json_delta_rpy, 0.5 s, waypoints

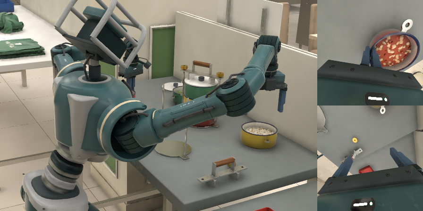R 501 -252 1029, 1 -2 -100, 96 -29 2, 110. L 392 499 871, 0 0 -100, -94 -35 0, 5. Base. Camera -504 -1372 1584, 45 82 -35, 88 -48 3

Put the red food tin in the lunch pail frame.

{"right": {"position": {"x": 0.0, "y": -0.1, "z": 0.0}}, "left": {"position": {"x": -0.5, "y": -25.8, "z": 56.0}, "rotation": {"roll": 0.0, "pitch": 0.0, "yaw": -1.4}, "grip": 0.00}}
